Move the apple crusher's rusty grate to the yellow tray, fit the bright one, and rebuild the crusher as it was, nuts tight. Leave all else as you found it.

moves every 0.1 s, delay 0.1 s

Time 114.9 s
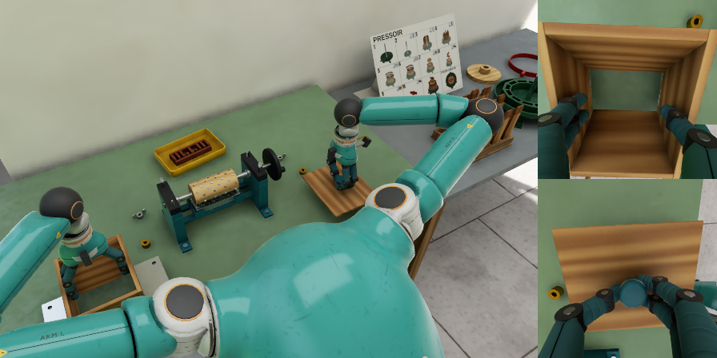C545 R548708464500600500548500412012t500488644i512519646m488515645e621646449 L406697379500600500588499548093t500552650i512441650m488442650e391645306

R492450506e489492508 L514452518
R491450506t500518492i500480492 L514453518500500501500e496484533
R485453510 L516456521e499479535
R478459515 L520462525e502477538
R471465519500499500500 L525476532
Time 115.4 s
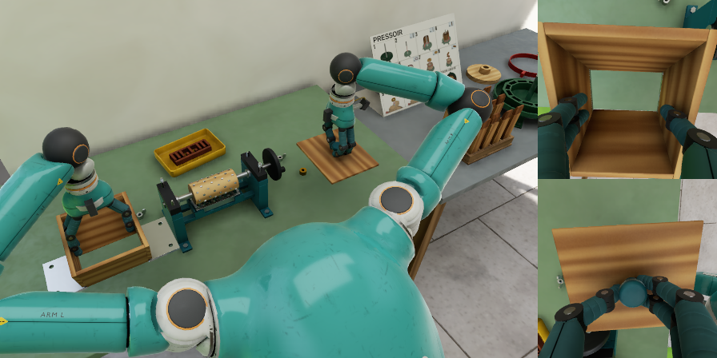C545 R543680468500600500548500412012t500488644i512519646m488515645e613642454 L414671389500600501588500548093t500552650i512441650m488442650e388637324

R466469522 L530488537
R464472524 L532494540
R465474523500499500500e458485513 L532495540500500500500
R473479518e468482505 L532495539
R482485511e480485500 L532495538e519487543
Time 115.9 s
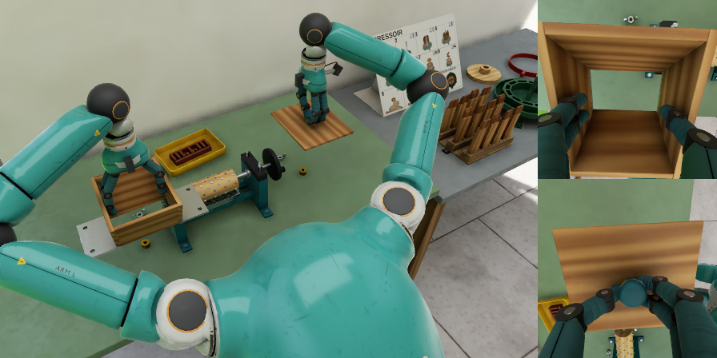C545 R524663480500600499549499413012t500488644i512519646m488515645e590636465 L430664410500600499588500548093t500552650i512441650m488442650e392628350

R492492505501500500500e491492499 L533495539e522488542
R498497502 L532495540e524490541
L532495540e527492540
L532495539e530494540
L532496539e532496537
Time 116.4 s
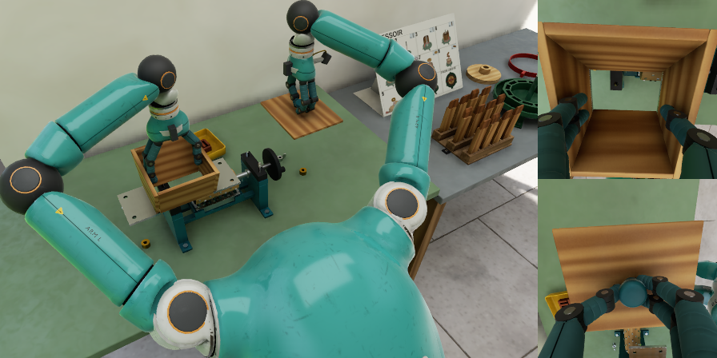C545 R519659483500600500549500413012t500488644i512519646m488515645e584632465 L448663432500600499588500548093t500552650i512441650m488442650e404622374

L531497538e533497534
L524500530e527500526
L516503519e517502516
L507502508501500500500t500513498i500488497m500488497e508501507
Lt500517496i500483495m500484495
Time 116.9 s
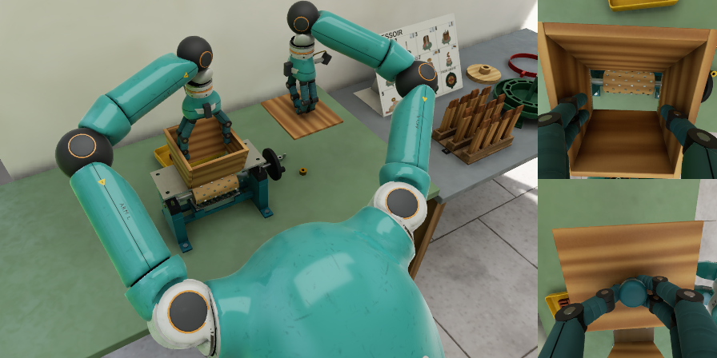C545 R520660483500600500549500413012t500488644i512519646m488515645e585632465 L462664450500600499588500548093t500552650i512441650m488442650e420622391

L500497499t500522494m500483495
Li500483494m500483495
Rt500517492i500479491 L500498500i500483494
L500501500
L500503500
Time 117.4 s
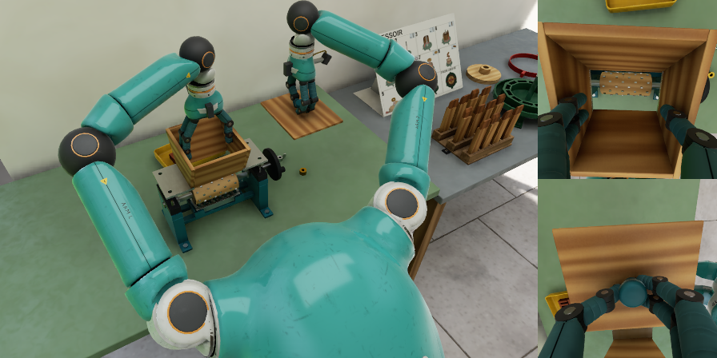C545 R520659483500600500549500413012t500488644i512519646m488515645e585632465 L463664450500600500588500548094t500552650i512440650m488441650e420622391

L500504500
L500504499
L501504499
L501504500
hold
